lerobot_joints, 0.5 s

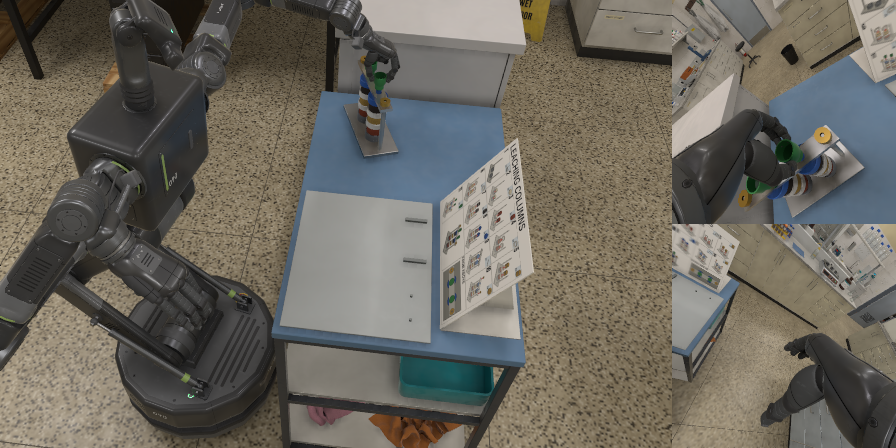R joints 121 88 -61 119 -81 107 -148, 301 -399 427, 0 0 -100, 100 0 0, 96, tips 15 -12 123, 21 106 124, 4 106 125, -13 107 122, -28 104 102. L joints 48 105 -44 105 80 -56 36, 393 572 234, 0 0 -100, -90 -43 0, 28, tips 15 -25 124, 24 -69 125, 6 -68 125, -10 -43 56, -22 -42 51. Torso joints 258. Base. Camera 708 -855 1283, -18 63 -76, 95 32 3
{"right_j1.pos": 121.0, "right_j2.pos": 88.5, "right_j3.pos": -60.7, "right_j4.pos": 119.2, "right_j5.pos": -80.7, "right_j6.pos": 107.0, "right_j7.pos": -148.1, "right_grip.pos": 100, "right_thumb_x.pos": 15.0, "right_thumb_y.pos": -12.0, "right_thumb_z.pos": 123.1, "right_index_x.pos": 21.1, "right_index_y.pos": 105.7, "right_index_z.pos": 124.2, "right_middle_x.pos": 3.9, "right_middle_y.pos": 106.3, "right_middle_z.pos": 125.3, "right_ring_x.pos": -12.5, "right_ring_y.pos": 106.7, "right_ring_z.pos": 121.6, "right_little_x.pos": -28.2, "right_little_y.pos": 104.4, "right_little_z.pos": 102.2, "left_j1.pos": 47.7, "left_j2.pos": 105.4, "left_j3.pos": -44.4, "left_j4.pos": 105.1, "left_j5.pos": 79.7, "left_j6.pos": -56.0, "left_j7.pos": 36.4, "left_grip.pos": 30, "left_thumb_x.pos": 15.2, "left_thumb_y.pos": -25.3, "left_thumb_z.pos": 124.1, "left_index_x.pos": 23.6, "left_index_y.pos": -69.2, "left_index_z.pos": 125.0, "left_middle_x.pos": 5.9, "left_middle_y.pos": -68.2, "left_middle_z.pos": 124.9, "left_ring_x.pos": -10.0, "left_ring_y.pos": -42.5, "left_ring_z.pos": 56.2, "left_little_x.pos": -21.8, "left_little_y.pos": -41.6, "left_little_z.pos": 51.1, "t1.pos": 258.0, "forward.pos": 0.0, "left.pos": 0.0, "turn_left.pos": 0.0}

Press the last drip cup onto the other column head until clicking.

{"right_j1.pos": 121.0, "right_j2.pos": 88.5, "right_j3.pos": -60.7, "right_j4.pos": 119.2, "right_j5.pos": -80.7, "right_j6.pos": 107.0, "right_j7.pos": -148.1, "right_grip.pos": 100, "right_thumb_x.pos": 14.9, "right_thumb_y.pos": -12.0, "right_thumb_z.pos": 123.1, "right_index_x.pos": 21.1, "right_index_y.pos": 105.6, "right_index_z.pos": 124.3, "right_middle_x.pos": 3.9, "right_middle_y.pos": 106.3, "right_middle_z.pos": 125.3, "right_ring_x.pos": -12.6, "right_ring_y.pos": 106.7, "right_ring_z.pos": 121.6, "right_little_x.pos": -28.2, "right_little_y.pos": 104.3, "right_little_z.pos": 102.2, "left_j1.pos": 47.2, "left_j2.pos": 105.3, "left_j3.pos": -45.8, "left_j4.pos": 105.3, "left_j5.pos": 78.7, "left_j6.pos": -54.2, "left_j7.pos": 37.3, "left_grip.pos": 14, "left_thumb_x.pos": 16.0, "left_thumb_y.pos": -38.2, "left_thumb_z.pos": 120.6, "left_index_x.pos": 22.6, "left_index_y.pos": -61.7, "left_index_z.pos": 123.2, "left_middle_x.pos": 5.9, "left_middle_y.pos": -61.7, "left_middle_z.pos": 123.0, "left_ring_x.pos": -10.1, "left_ring_y.pos": -42.8, "left_ring_z.pos": 56.1, "left_little_x.pos": -21.1, "left_little_y.pos": -40.8, "left_little_z.pos": 51.9, "t1.pos": 258.0, "forward.pos": -0.1, "left.pos": -0.2, "turn_left.pos": 0.0}
